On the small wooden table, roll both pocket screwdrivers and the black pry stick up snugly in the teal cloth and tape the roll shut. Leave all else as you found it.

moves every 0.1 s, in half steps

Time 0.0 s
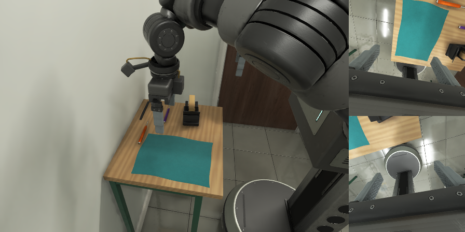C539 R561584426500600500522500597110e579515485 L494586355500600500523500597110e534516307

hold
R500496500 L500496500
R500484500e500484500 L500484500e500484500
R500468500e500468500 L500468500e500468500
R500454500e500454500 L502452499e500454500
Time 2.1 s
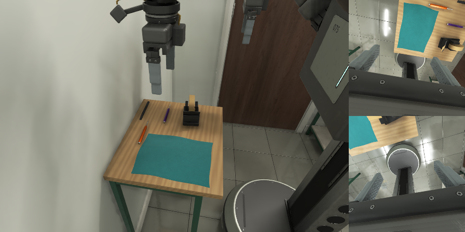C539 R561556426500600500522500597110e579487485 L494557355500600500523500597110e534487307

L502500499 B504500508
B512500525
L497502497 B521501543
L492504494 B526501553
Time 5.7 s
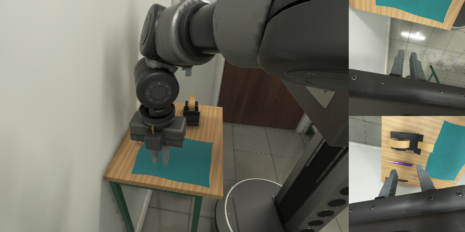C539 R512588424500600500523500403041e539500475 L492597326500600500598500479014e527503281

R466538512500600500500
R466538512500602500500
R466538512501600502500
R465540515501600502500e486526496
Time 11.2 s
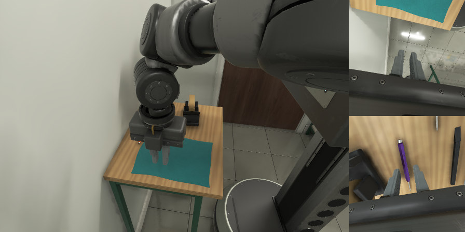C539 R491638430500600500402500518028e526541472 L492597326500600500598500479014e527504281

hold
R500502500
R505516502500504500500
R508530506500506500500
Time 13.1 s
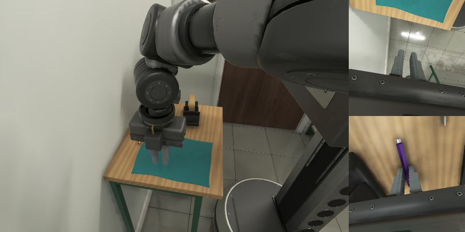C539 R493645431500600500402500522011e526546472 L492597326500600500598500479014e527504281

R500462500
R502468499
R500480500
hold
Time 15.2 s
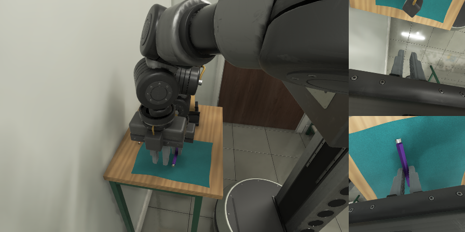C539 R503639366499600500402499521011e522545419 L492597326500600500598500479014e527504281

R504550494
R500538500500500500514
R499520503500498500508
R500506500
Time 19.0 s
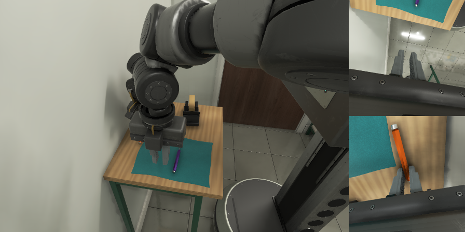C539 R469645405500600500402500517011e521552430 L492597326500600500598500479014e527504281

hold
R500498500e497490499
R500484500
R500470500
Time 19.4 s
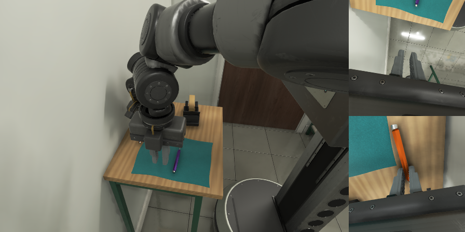C539 R469644404500600500402500517011e521550430 L492597326500600500598500479014e527504281

R500464500500500500500
R500468500
R502480499
hold
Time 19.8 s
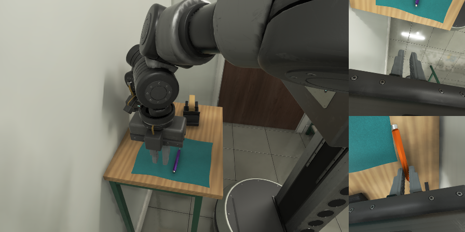C539 R469638404500600500401500517011e521546432 L492597326500600500598500479014e527504281

hold
hold
R517484488
R539470471
R569472448
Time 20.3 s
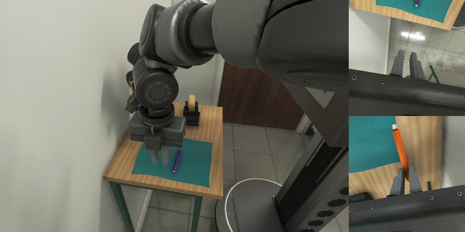C539 R473636402500600500401500517011e520543434 L492597326500600500598500479014e527504281

R592488431500502500500
R605500420
R609502417499502498500e500500487
R608502415499502498500e501492468
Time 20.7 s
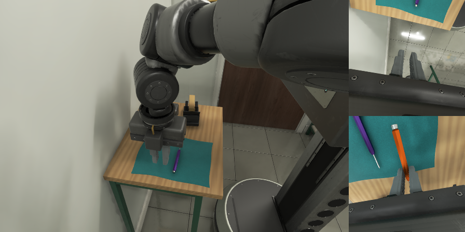C539 R492634387499600500402499518011e520542436 L492597326500600500598500479014e527503281

R607500418e503486454
R607502420499502498500e506490445
R599508427e508508444
R571532448499502498500e506528456
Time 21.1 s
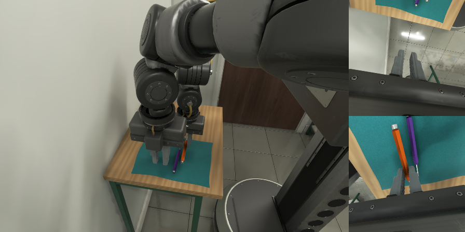C539 R511635373499600500402499520011e521540426 L492597326500600500598500479014e527504281

R537548472e503540471
R512552492
R504542499500500500514
R498522501500500500508
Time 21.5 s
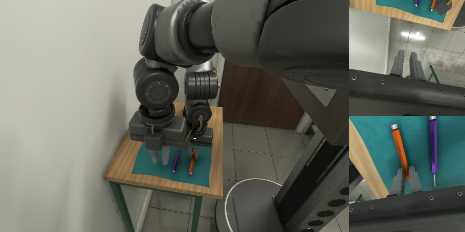C539 R518644368500600500402500520011e522548422 L492597326500600500598500479014e527503281

hold
R500500500
hold
hold
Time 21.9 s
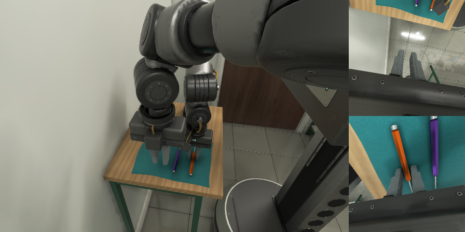C539 R518645368500600500402500520019e522548422 L492597326500600500598500479014e527503281

hold
R500472500
R495446504500500500518
R468440522
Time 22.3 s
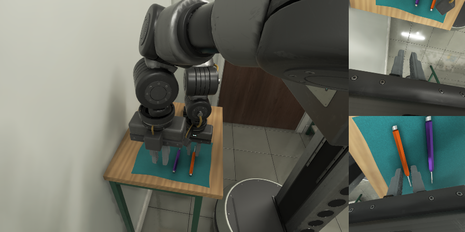C539 R517639368500600500402500520020e522545423 L492597326500600500598500479014e527503281

R441456542500498500540
R411476561
R403490566500498500539
R398498570e498488530
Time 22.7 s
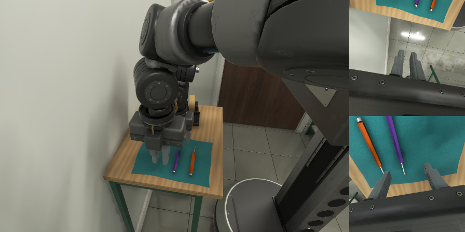C539 R500634380500600500402500519077e521540430 L492597326500600500598500479014e527503281

R398496572500500500527
R405496580
R417496589501498502509
R435498604
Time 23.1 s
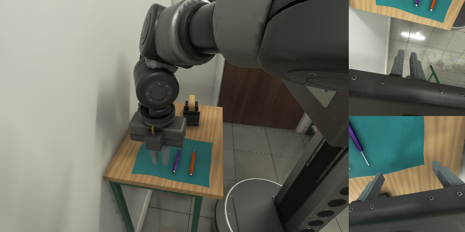C539 R483634394501600500402501519103e520539436 L492597326500600500598500479014e527503281

R451498613
R468496619
R479496620500498500500e507484580
R485498620
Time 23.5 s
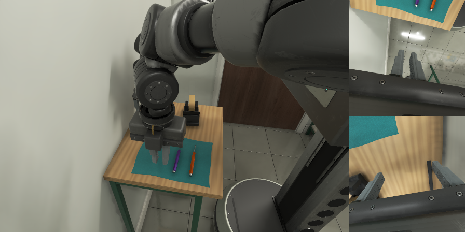C539 R475633420500600500402500517103e521538450 L492597326500600500598500479014e527503281

R486498615
R489498595
R491498571
R496498537
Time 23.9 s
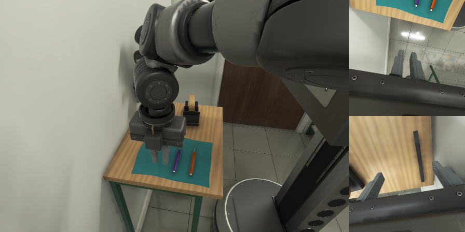C539 R473633438500600500402500517103e523537462 L492597327500600500598500479014e527503281

hold
hold
hold
hold
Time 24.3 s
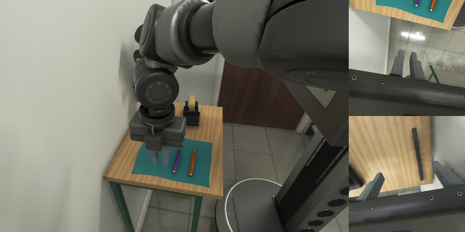C539 R473633438500600500402500517103e524536462 L492597326500600500598500479014e527503281

R501522502500500500488
R501542504500500500483
R501552504
R499544503
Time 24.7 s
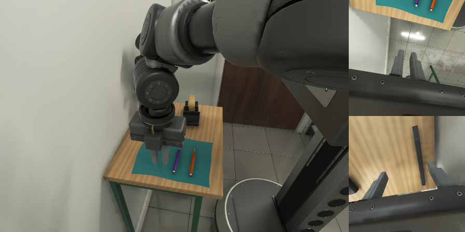C539 R473639439500600500402500517086e523541462 L492597326500600500598500479014e527503281

R500536500
R502530499
R500516500
R500508500
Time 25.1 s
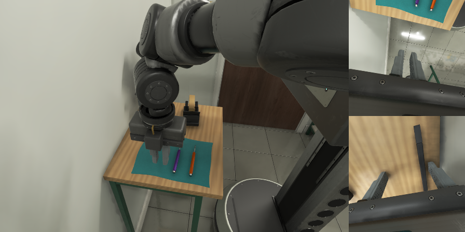C539 R473645439500600500402500517086e523546461 L492597326500600500598500479014e527503281

hold
R502500499500500500486
hold
hold
hold
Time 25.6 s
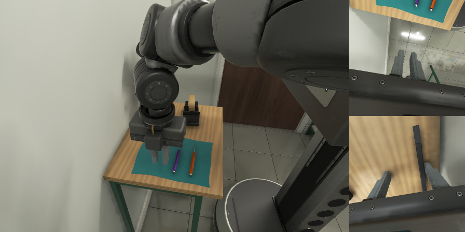C539 R473645439500600500402500517072e523546461 L492597326500600500598500479014e527503281

R500500500500500500486
hold
hold
hold
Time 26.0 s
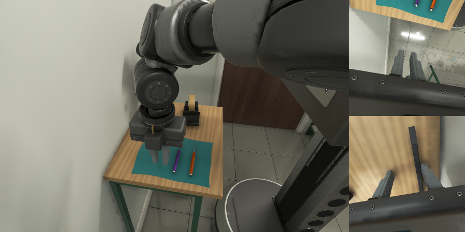C539 R473645439500600500402500517058e523546461 L492597326500600500598500479014e527503281

R500498500500500500486
hold
hold
R500500500
R500500500500500500486
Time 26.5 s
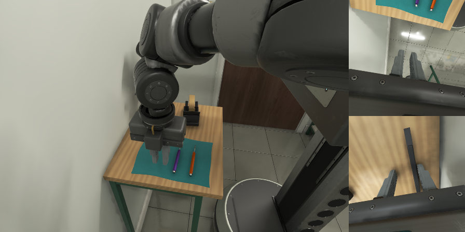C539 R473645439500600500402500517044e523546461 L492597326500600500598500479014e527503281

hold
hold
hold
R500500500500500500469
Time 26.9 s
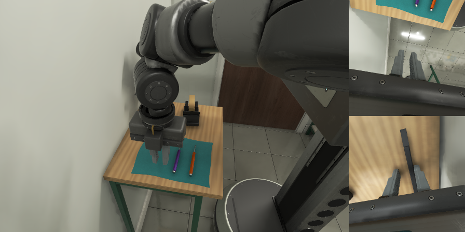C539 R473645439500600500402500517024e523546461 L492597326500600500598500479014e527503281

hold
hold
hold
R500498500
R500484500
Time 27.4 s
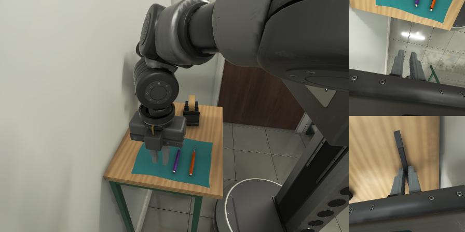C539 R473645439500600500402500517009e523546461 L492597326500600500598500479014e527503281

R500470500
R500464500
R502468499
R500480500
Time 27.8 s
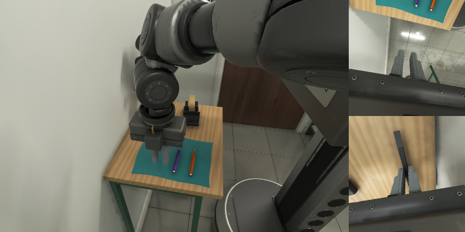C539 R473639439500600500402500517009e523542462 L492597326500600500598500479014e527503281

R500492500
hold
hold
R502484480e497482491
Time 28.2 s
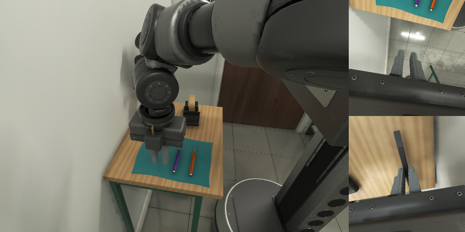C539 R473638439500600500402500517009e523541462 L492597326500600500598500479014e527503281

R505470454
R505472413
R510490384
R511500369500502500500
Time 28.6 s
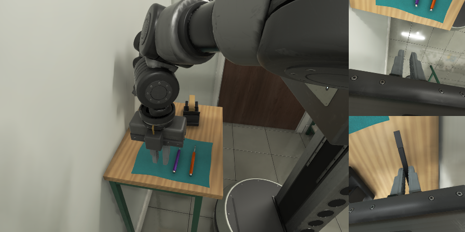C539 R474634421500600500402500517009e522538453 L492597326500600500598500479014e527503281

R512502364
R524500369
R536498373e499500418
R558500382e503498435
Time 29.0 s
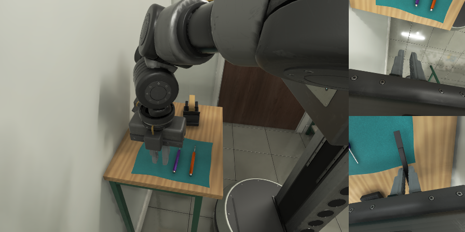C539 R478634398500600500402500518009e520540436 L492597326500600500598500479014e527503281

R574500391500502500500e502496451
R590500407
R601500413
R605502420500502500500
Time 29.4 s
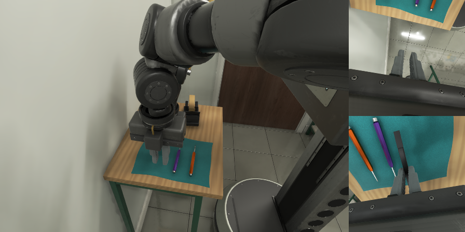C539 R498634376500600500402500519009e521540427 L492597326500600500598500479014e527503281

R600508424
R569530448
R535550473
R513554493
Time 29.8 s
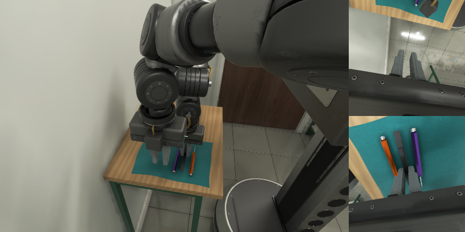C539 R510641366500600501402500520009e522545420 L492597326500600500598500479014e527503281

R502540499498500501515e502520493
R501522502498500501508e499510498
R500506500500500500500
hold
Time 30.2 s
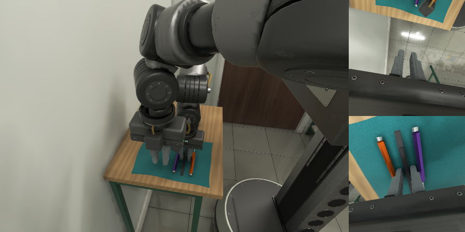C539 R510645367500600500402500520017e522549420 L492597326500600500598500479014e527503281

hold
hold
R499486490
R496472478500500500540
R497474480500500500540
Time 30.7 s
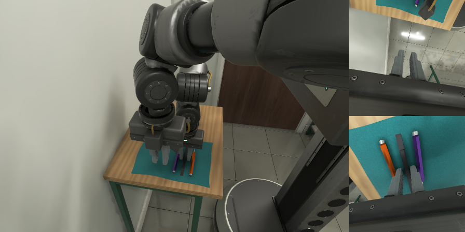C539 R510642365500600500402500520017e523547418 L492597327500600500598500479014e527503281

R499488492500500500540
R500498500500500500540
R499500503500500500540
R500500500500500500534
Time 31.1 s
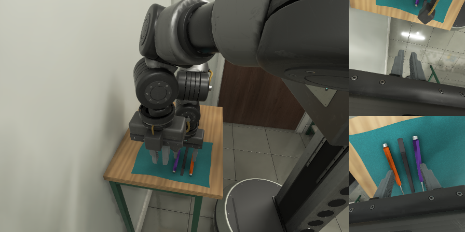C539 R510641364500600500402500520059e523546417 L492597326500600500598500479014e527503281

R502500499
hold
R500502500
R500516500
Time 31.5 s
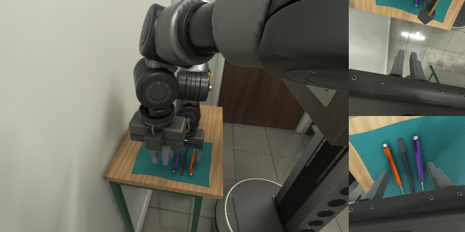C539 R510641364500600500402500520082e523546417 L492597326500600500598500479014e527503281

R500528500
R500524500
hold
hold
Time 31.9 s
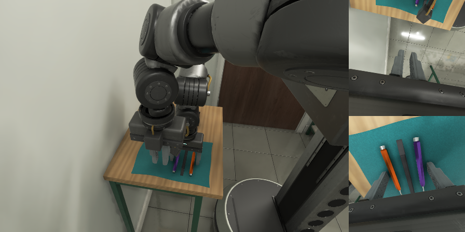C539 R510645363500600500402500520082e523549416 L492597326500600500598500479014e527503281

R501498502500500500478
hold
hold
hold
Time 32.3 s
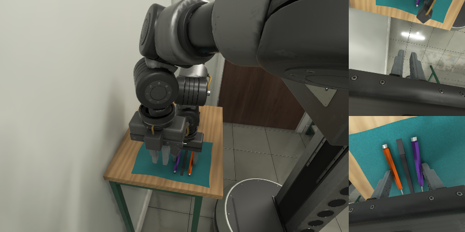C539 R510645364500600500402500520062e523549416 L492597326500600500598500479014e527503281

hold
hold
R502500499500500500482
hold
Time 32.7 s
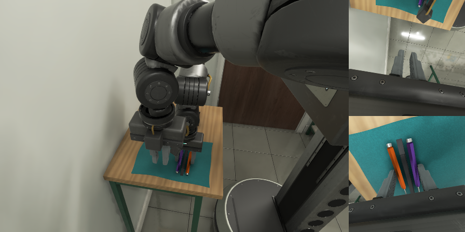C539 R510645364500600500402500520042e523549416 L492597326500600500598500479014e527503281

hold
R500500500
R500500500500500500492
hold
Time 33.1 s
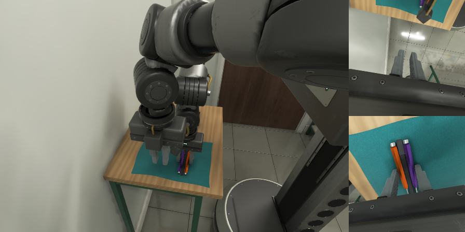C539 R510645364500600500402500520034e523549416 L492597326500600500598500479014e527503281

R500500500500500500509
hold
hold
hold
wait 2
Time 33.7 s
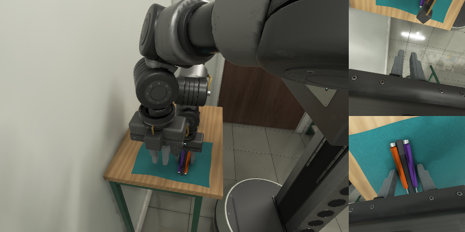C539 R510645364500600500402500520043e523549416 L492597326500600500598500479014e527503281

R503470501 L523520500
R508442506500500500495 L549542500
R537440521 L573562497
R572462540500500500490e489466553 L584570498
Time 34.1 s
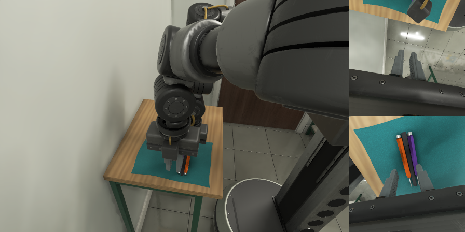C539 R512637365500600500402500520038e522543420 L500604326500600500598500479014e526507278

R596482555e491464554 L589576500
R602492560500500500496e494468544 L587576507500500500504
R591500553 L582576522
R569500539 L573574540500500500512
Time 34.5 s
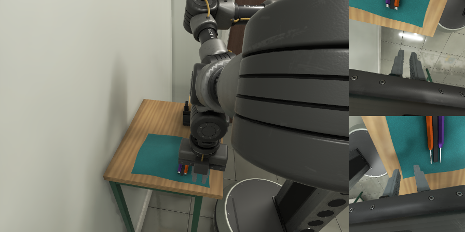C539 R533634377499600500402499520029e521538429 L519621329499600500598500479021e523516277

R540502522 L560570562e463552575
R517502511 L548562576499500498504e464548591
L534548573e473540590
L524534557
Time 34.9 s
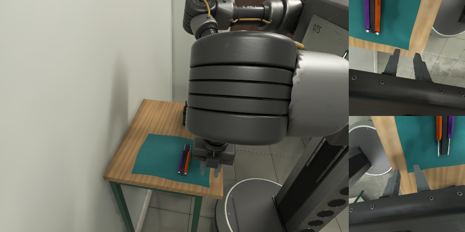C539 R536634379499600500402499520029e521539431 L528633343500600499598500480030e516526293

L513518531
R501500497 L506508511
hold
L500500500
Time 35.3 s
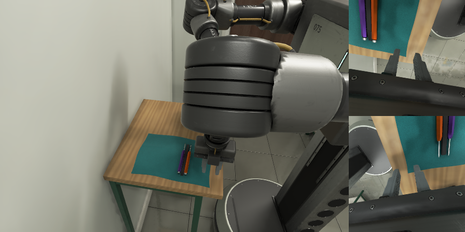C539 R536634378500600500402500520029e521539430 L529635345500600500598500480030e515529298

hold
R499510503 L499510503
R499530503 L493530505
R497544503 L491544505
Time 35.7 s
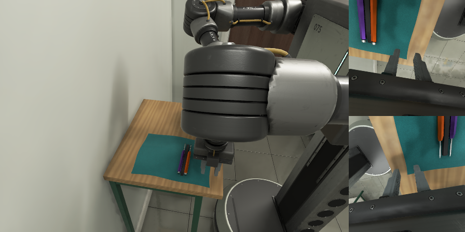C539 R536638379500600500402500520029e521541431 L528638346500600500598500480030e515531299

R496546501 L493544505
R498538501 L495536504
R502528499 L499528503
R498518501 L498520501
